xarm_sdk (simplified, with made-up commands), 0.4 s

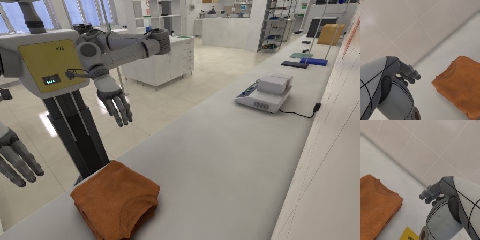R 635 -254 251, 14 4 -99, 97 18 15, 104, tips 9 -10 133, 25 113 135, 7 113 135, -12 113 132. L 603 15 253, 14 -1 -99, -99 9 -14, 104, tips 9 10 133, 25 -112 135, 7 -113 136, -12 -113 131. Base. Camera 1132 -193 571, -59 59 -55, 73 68 -4
right.set_servo_cartesian([634.8, -254.1, 251.1, 171.4, -0.8, 100.5])
right.set_gripper_position(850)
right.move_thumb(8.7, -10.3, 133.0)
right.move_index(24.9, 112.7, 134.6)
right.move_middle(6.7, 112.8, 135.2)
right.move_ring(-11.6, 113.3, 131.6)
left.set_servo_cartesian([602.7, 14.5, 252.6, -171.8, 0.0, -95.0])
left.set_gripper_position(850)
left.move_thumb(8.8, 9.9, 133.0)
left.move_index(24.6, -112.2, 134.6)
left.move_middle(6.8, -112.9, 135.6)
left.move_ring(-11.5, -112.9, 131.5)
base.move(0.0, 0.0, 0.0)

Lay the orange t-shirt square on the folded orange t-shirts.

right.set_servo_cartesian([674.7, -264.9, 277.4, 178.2, -0.3, 98.6])
right.set_gripper_position(847)
right.move_thumb(9.2, -9.7, 133.1)
right.move_index(24.9, 112.9, 134.5)
right.move_middle(6.7, 113.0, 135.2)
right.move_ring(-11.6, 112.7, 131.5)
left.set_servo_cartesian([641.8, 33.9, 278.7, -178.5, 0.4, -92.8])
left.move_thumb(9.1, 10.0, 133.1)
left.move_index(24.6, -112.3, 134.6)
left.move_middle(6.8, -113.1, 135.6)
left.move_ring(-11.4, -112.6, 131.4)
base.move(0.0, 0.1, 0.0)
